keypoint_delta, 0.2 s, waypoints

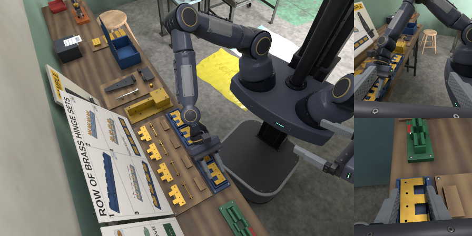R 90 787 307, 37 61 -70, -88 0 -47, 40. L 313 523 290, -62 29 73, 77 4 64, 110. Base. Camera 824, -5 82 57, 100 6 0

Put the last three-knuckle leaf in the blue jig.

R500511501496497496504496501 L500500500500500500500500500 B500500500
